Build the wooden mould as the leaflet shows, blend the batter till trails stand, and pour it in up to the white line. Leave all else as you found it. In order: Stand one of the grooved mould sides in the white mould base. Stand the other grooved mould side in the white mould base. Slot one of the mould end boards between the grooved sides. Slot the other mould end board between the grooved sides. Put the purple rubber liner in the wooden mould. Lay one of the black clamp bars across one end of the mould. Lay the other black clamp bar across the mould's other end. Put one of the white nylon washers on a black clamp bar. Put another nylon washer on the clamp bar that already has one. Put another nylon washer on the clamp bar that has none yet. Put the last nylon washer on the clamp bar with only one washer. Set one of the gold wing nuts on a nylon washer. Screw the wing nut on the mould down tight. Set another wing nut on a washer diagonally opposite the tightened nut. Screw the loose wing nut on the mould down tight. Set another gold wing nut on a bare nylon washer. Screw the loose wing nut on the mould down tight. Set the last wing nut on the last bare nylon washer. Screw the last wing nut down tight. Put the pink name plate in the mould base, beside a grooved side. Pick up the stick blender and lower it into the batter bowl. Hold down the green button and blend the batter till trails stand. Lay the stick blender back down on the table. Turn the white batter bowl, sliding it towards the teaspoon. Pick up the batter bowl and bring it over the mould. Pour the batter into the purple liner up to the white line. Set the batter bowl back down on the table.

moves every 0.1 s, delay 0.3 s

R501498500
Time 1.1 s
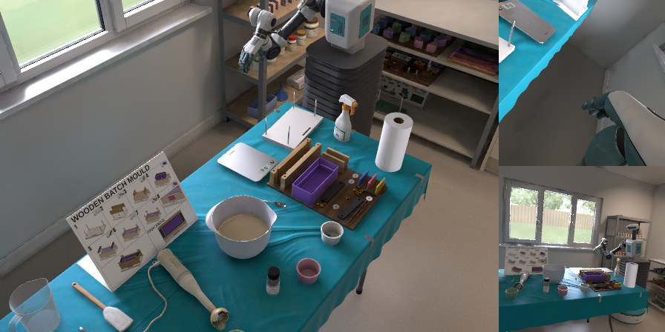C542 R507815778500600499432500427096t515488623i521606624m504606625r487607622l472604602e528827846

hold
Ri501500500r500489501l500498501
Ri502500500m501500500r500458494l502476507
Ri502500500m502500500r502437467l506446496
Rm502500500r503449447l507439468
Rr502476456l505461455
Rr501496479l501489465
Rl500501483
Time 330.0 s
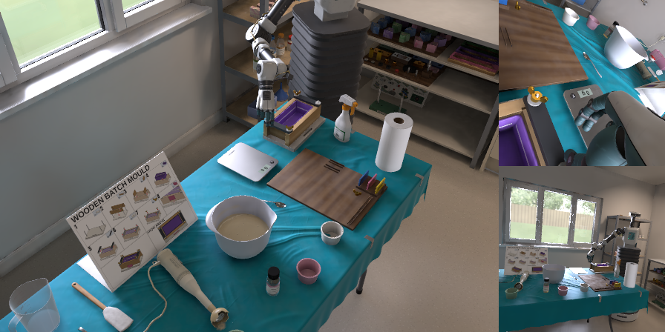C542 R521828686501600500500500400035t519522624i524573625m507572625r490541566l478539559e512783791

R494499507500493500500t495499500
R496499508500493500500t495497500
R498500510500493500500t496495501
R499500511500493500500t497494501
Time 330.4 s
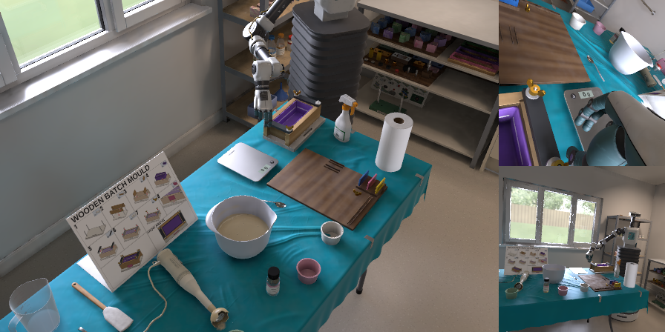C542 R518828686500600500510500400031t516527624i524573625m507572625r490541566l478539559e509780790

R501500511500493500500t498493501
R503499511500493500500t500493501
R506499511500493500500
R508499510500494500500t502494501
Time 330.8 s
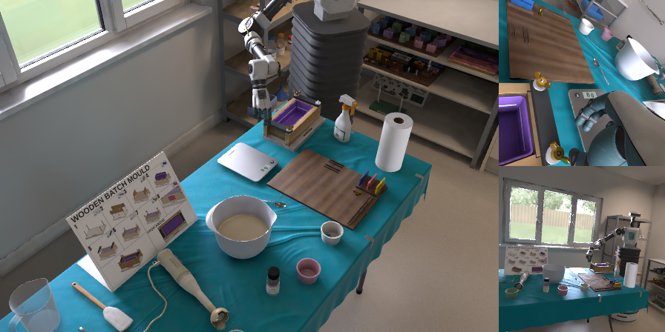C542 R517828689500600500519500402032t513525624i524573625m507572625r490541566l478539559e504775793

R510498508500494500500
R511499507500493500500t504496500
R512498504500493499500
R512498502500493499500t505499500
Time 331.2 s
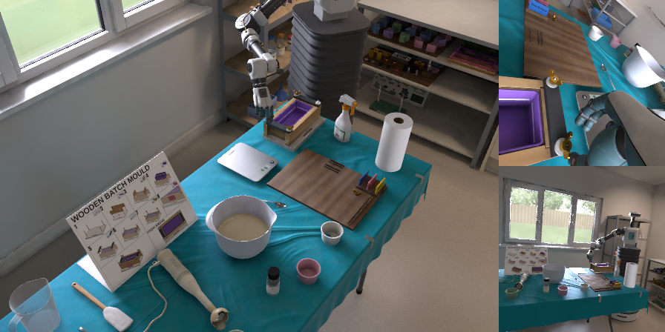C542 R519828693500600499527500404037t512520625i524573625m507572625r490541566l478539559e500772795

R512498499500494500500
R512499498500494500500t505502500
R511499496500494500500t504503500
R509498494500493500500t504504500
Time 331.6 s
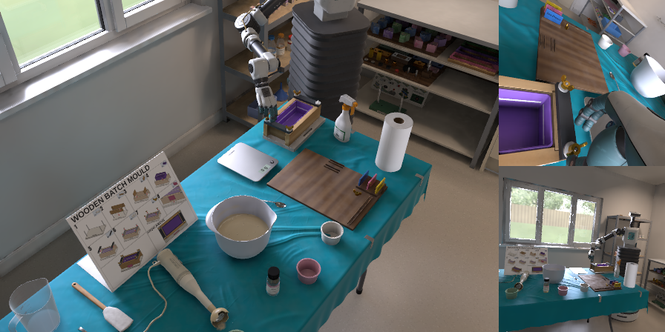C542 R522828694500600500535499406040t513517625i524573625m507572625r490541566l478539559e500771795

R507498492500493500500t502505500
R505498491500493500500t502506499
R503499491500494500500t501507499
R501499492500494500500t500508499
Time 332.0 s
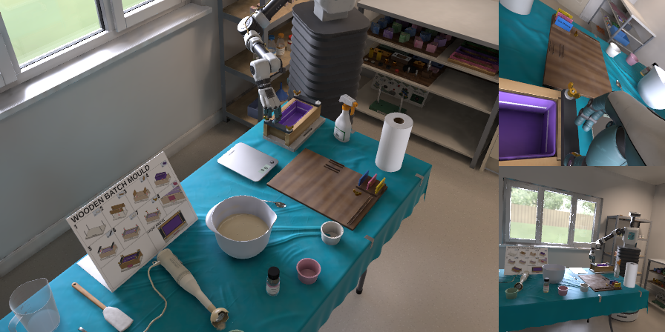C542 R526828692500600500545500411041t517517625i524573625m507572625r490541566l478539559e503775793

R500498494500495501500t498507499
R500498497
R500498499500499500500t496504499
Rt496502500
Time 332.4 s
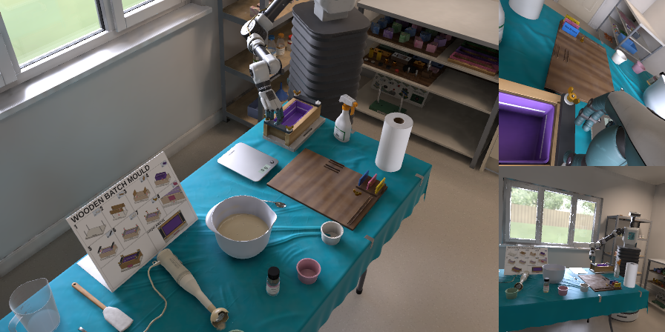C542 R527828689501600500552500415036t519521624i524573625m507572625r490541566l478539559e507777789

Rt496501500
Rt496500500
Rt496499500
hold
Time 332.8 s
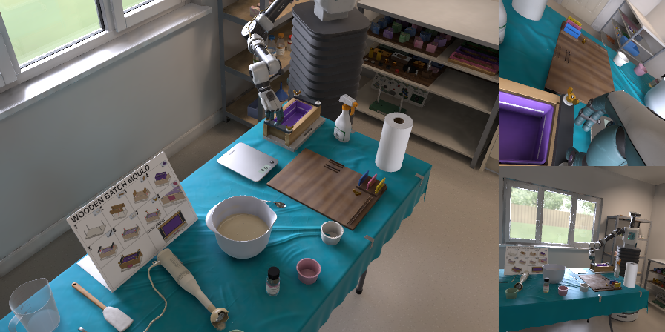C542 R527828688501600500554500416033t517525624i524573625m507572625r490541566l478539559e508777788

R499499499500498500500t497498500
R497499497500496500500t497497500
R495499496500494500500
R494498497500493500500t497497500
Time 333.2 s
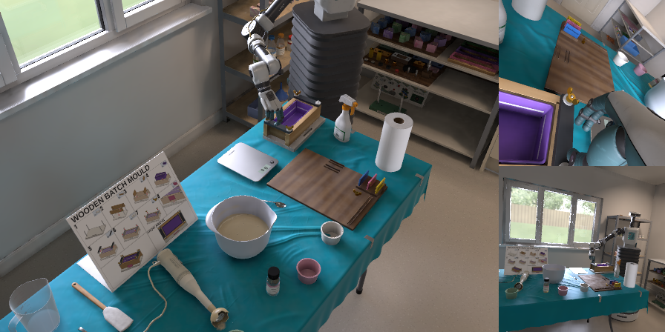C542 R527828688501600500554500416033t515524624i524573625m507572625r490541566l478539559e508777788

R493498499499493500500
R492498501499493500500
R492499504500493501500t497497501
R492499506500493501500
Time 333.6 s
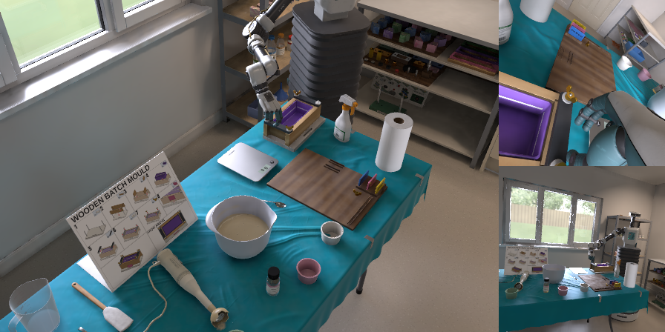C542 R525828687501600500560500420035t515523624i524573625m507572625r490541566l478539559e509776785

R494499508500493500500t498496501
R495499510500493500500t500496500
R498499511500493500500t501496500
R500499512500493500500t502495500
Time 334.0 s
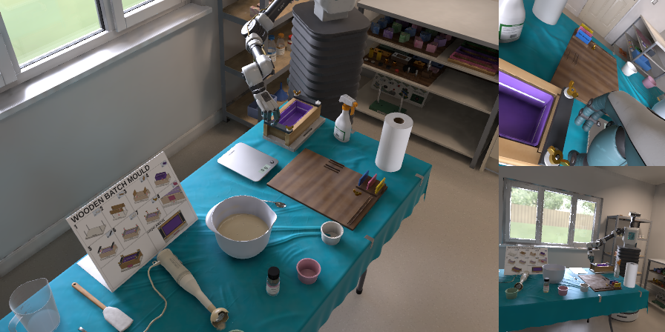C542 R522828688500600499567500426034t513523625i524573625m507572625r490541566l478539559e507774784

R502498512500493500500
R504498512501493500500t503497500
R506498511500494500500
R508498510500494500500t504499500
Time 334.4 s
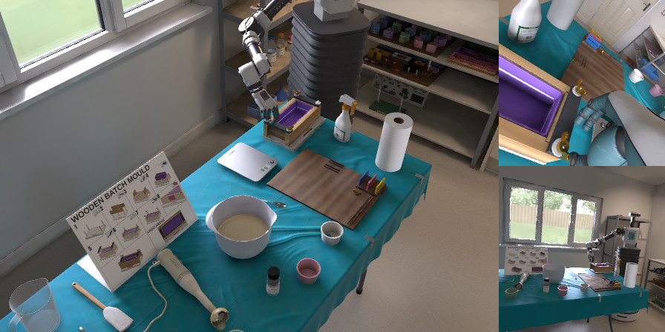C542 R521829691500600499574500432037t512521624i524573625m507572625r490541566l478539559e504771785

R509498508500493500500
R511498506500493500500t505500500
R512498504500493499500t504502500
R512498502500494500500
